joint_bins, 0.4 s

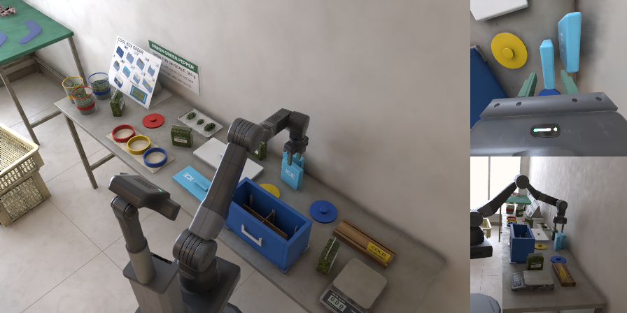R joints 6 56 50 0 73 -73, 714 -132 965, 0 0 -100, 92 -39 0, 49. Torso joints 481. Base. Camera -535 -455 2261, 63 31 -71, 44 -90 0

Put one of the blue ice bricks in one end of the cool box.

128 133 131 128 121 131 113 128 128 128 128
